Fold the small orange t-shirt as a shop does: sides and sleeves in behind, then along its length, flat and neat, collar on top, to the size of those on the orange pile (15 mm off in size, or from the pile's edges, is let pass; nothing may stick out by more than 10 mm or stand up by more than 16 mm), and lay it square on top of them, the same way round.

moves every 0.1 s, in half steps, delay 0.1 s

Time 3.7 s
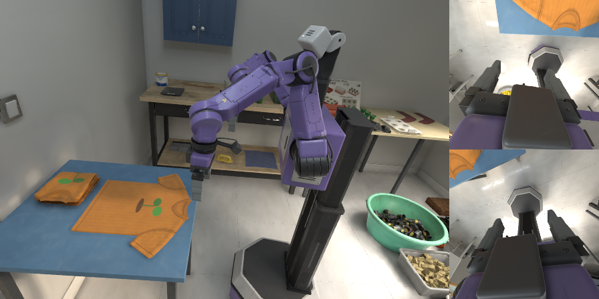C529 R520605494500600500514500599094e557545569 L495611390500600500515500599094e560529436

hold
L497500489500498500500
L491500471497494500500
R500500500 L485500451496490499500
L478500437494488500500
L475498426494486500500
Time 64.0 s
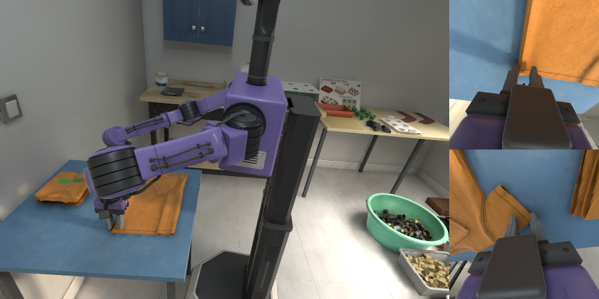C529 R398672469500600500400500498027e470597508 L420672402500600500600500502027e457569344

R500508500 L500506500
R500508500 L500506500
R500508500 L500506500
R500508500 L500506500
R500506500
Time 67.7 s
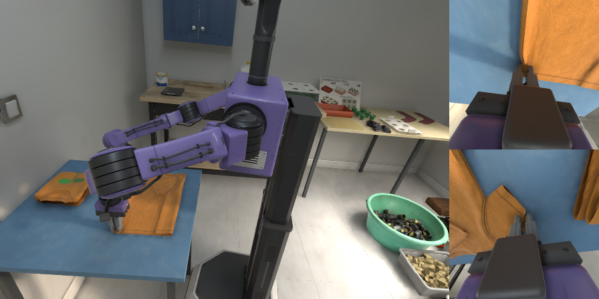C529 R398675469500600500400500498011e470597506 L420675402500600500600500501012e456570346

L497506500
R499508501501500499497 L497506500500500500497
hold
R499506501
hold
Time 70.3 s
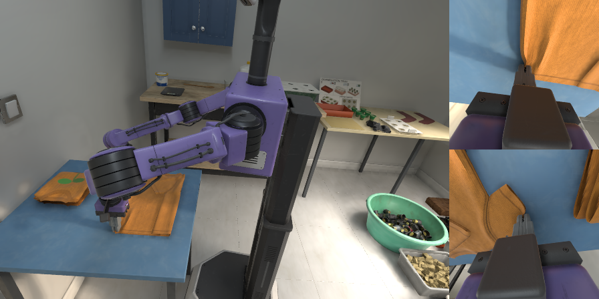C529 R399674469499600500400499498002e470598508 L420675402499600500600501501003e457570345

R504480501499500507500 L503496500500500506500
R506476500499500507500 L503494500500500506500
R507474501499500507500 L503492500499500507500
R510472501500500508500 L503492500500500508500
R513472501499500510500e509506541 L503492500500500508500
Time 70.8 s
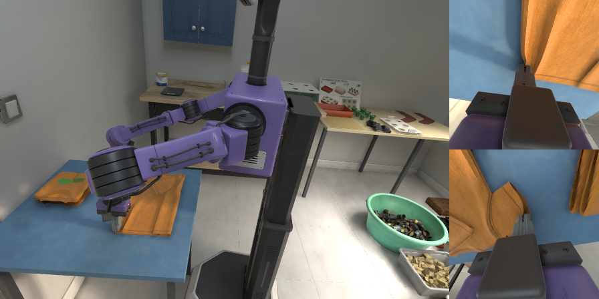C529 R400669469493600500400493498002e471598517 L420673402494600500600506501003e457568344

R517470502499500510500 L504492501500500508500
R521470500499500510500 L504490501499500510500
R526468502499500510500 L507490501499500510500
R528470501499500510500 L507490501499500510500
R533472503499500510500 L510490501499500510500
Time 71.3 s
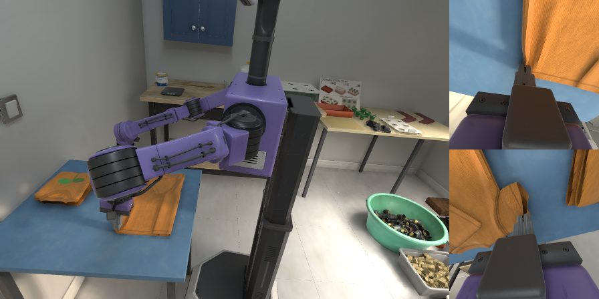C529 R405662469485599500401485498002e474598526 L421671402487599500599513501003e459567341

R537472501498500511500e518504543 L510492501499500510500
R541474502499500513500e521506543 L511492499501500511500
R544474502499500513500e522506541 L511492499501500511500
R548478503499500513500e522502541 L513492501499500513500
R552482502499500513500e523504540 L513494501499500513500
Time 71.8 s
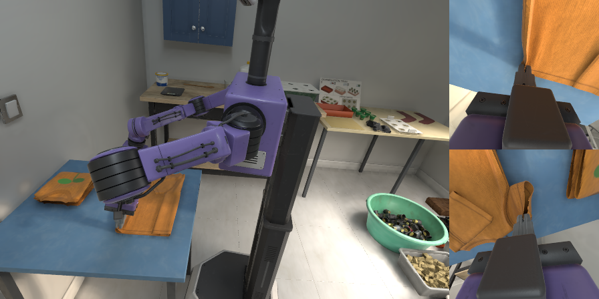C529 R414656469475597499403475499002e478599536 L423669402479598500598521502003e461566339

R554486503499500513500 L514494502499500513500
R555488501499500513500 L516496501498500511500
R557492503499500513500 L516496501498500511500
R558496501499502513500e527508530 L516498501501500511500
R557500503499502513500e530512527 L514500499501500511500
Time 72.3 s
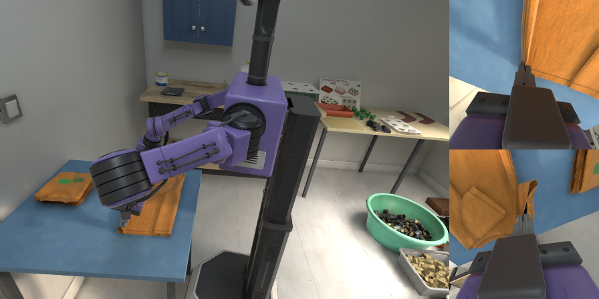C529 R426654469465594499406465499002e484600544 L427668402470595500595530501003e463567337

R557504503499500513500e530514524 L514500499501500511500
R555508501499500513500e528512523 L516500501499500513500
R554510503499500513500e527512521 L516502501499500513500
R552514502501500511500e528514517 L514502502499500513500
R547516502501500511500 L513504501499500510500
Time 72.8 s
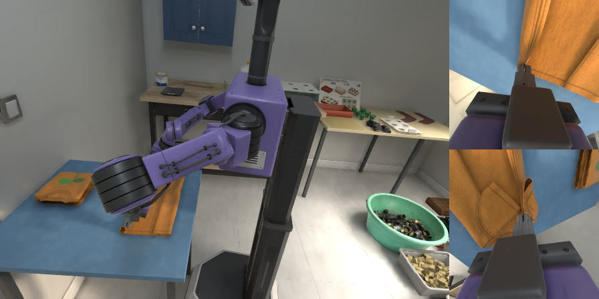C529 R438655469456590499410456499002e490603549 L430669402461592500592539501003e464569335

R545520501501500511500 L510504501499500510500
R541522502499500513500 L510506501499500510500
R538524502499500513500 L509504502501500511500
R533526503499500513500 L510504501501500511500
R528526501501500511500 L508506500501500511500
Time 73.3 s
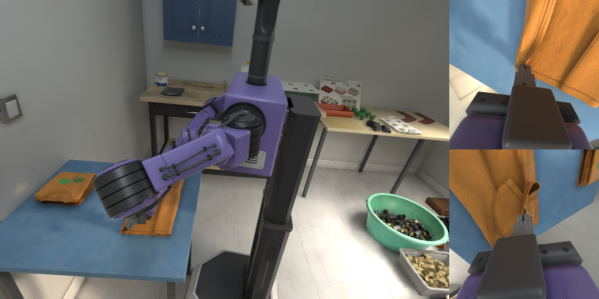C529 R447660470448585499415448499002e496605551 L432670402454589500589546501003e465571335

R524526500499500510500 L506506500499500510500
R521526500499500510500e520516502 L506508500499500510500
R516526501499500510500e520516502 L503506500500500508500
R513524501499500510500 L503506500499500507500
R510522501500500508500 L503504500499500507500
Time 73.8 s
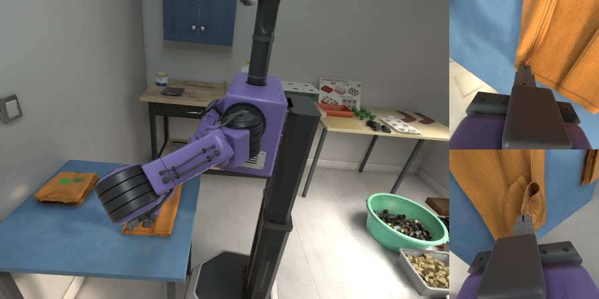C529 R451666470441581499419441500002e500608552 L433671402448585500585552501003e465574335

R510522501500500508500 L503506500499500507500
R507522501499500507500 L500504500499500507500
R504520501499500507500 L500504500500500506500
R503516500 L500504500500500506500
R501514499500500506500
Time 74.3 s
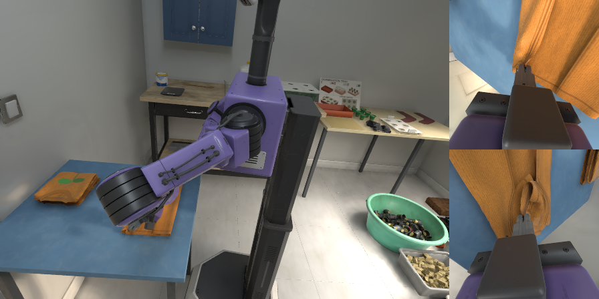C529 R453671470437578499422437500002e501610551 L433672402444583500583556501003e465576335

L500502500
hold
hold
R501500501 L503500500500500503500
L506500500499498504500
R504498501501498499500 L508500500499498504500
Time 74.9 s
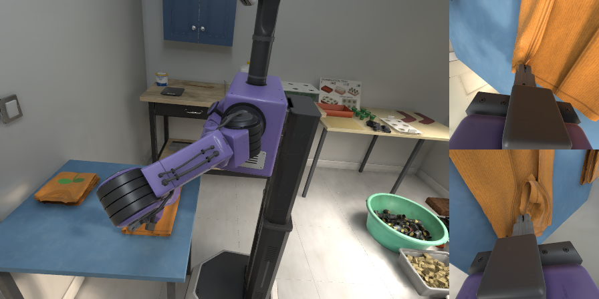C529 R453672470436577499423436499002e501610551 L434672402442582500582558501003e465577336

L510498501499498504500
R504496501 L510498501500500506500
R504496501 L510498501500500506500
L507498501500500506500
R504498498 L507500501
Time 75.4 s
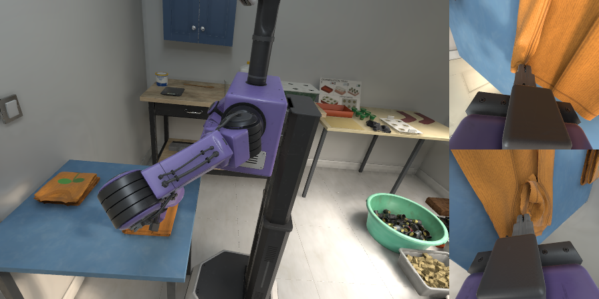C529 R454671470436577499423436498002e501610551 L435672402439580499580561502002e465578336

R503500500
hold
hold
hold
R500500500500500500524 L501498499499500501524
R503498500
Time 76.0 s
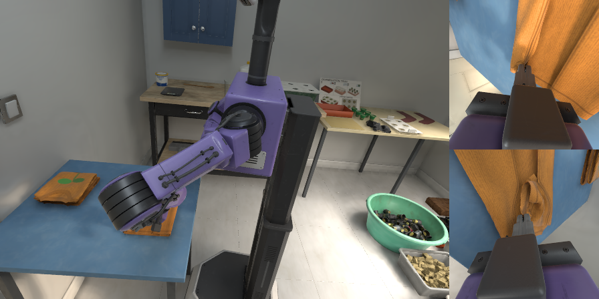C529 R454671470436577499423436498002e502610551 L436672402438579499579562502003e465579336

L503498500
R506500500 L506504500500500497500
R506498500 L507502498
R507498501 L508500500
R510496501501502499500 L508498500500502497500
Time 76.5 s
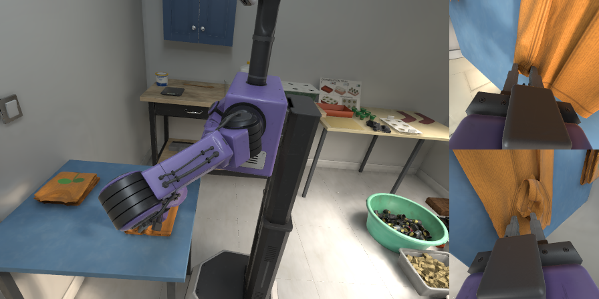C529 R455671470436577499423436499026e502610551 L437671402438578499578562502026e466578336

R510494501501502496500 L511496499500502494500
R513492501 L511492499
R514490499500500494500 L513490501500500494500
R521488500500500492500e509502505 L517486502500500492500
R526484502501500487500e509502505 L520482502499500489500
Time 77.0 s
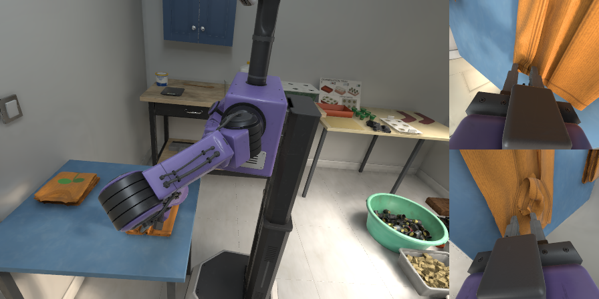C529 R458669470438579499421438499026e503610552 L439670402441581499581559501026e466577334

R528480501500500482500e506500505 L523478502501500484500
R527474500502500477500 L524476500502500483500
R521470500502500474500 L517472499502500480500
R511468502502500474500 L511470499500500479500
R504466504502500474500 L504466498500500479500
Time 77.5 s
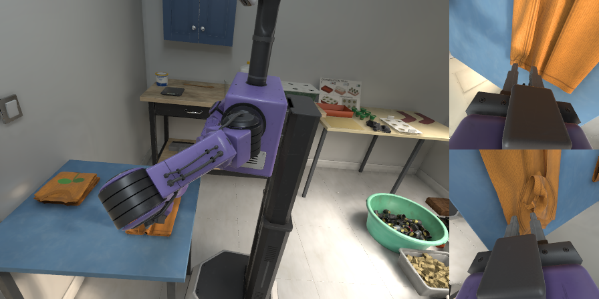C529 R463665470450586499414450499026e503610553 L444665402450587499587550501026e468573331

R500464508503500476500 L501464496502500477500
R498462511502500477500 L498460493502500477500e523470478
R494460513500500476500e486482506 L498458490500500476500e523474480
R491460516500500476500 L498456490500500476500
R488460519502500477500 L497456489500500476500
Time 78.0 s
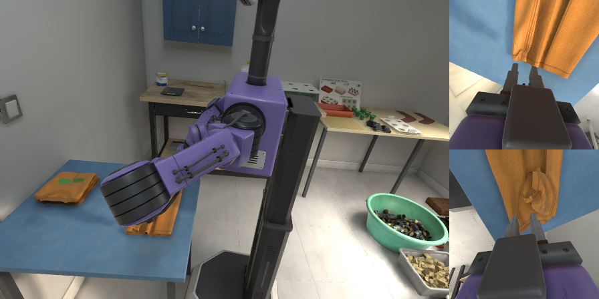C529 R463656472468595500405468499026e499605554 L444656401467594499594533501026e473565327

R488460519502500477500 L495458488502500477500
R485460519502500477500 L494460486500500479500
R484462518502500480500 L494462486502500480500
R485464516502500483500e485478502 L492464488500500482500
R487470515501500484500 L494468489501500484500
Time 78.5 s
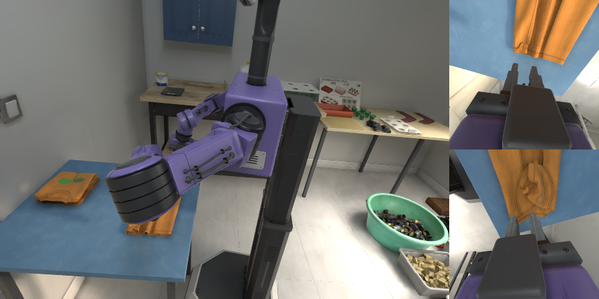C529 R460648476483599500402483498026e495600555 L443648398482598500598518501026e476561324

R486476512501500487500 L494474492499500486500
R490486508 L497484494
hold
R500498500
hold
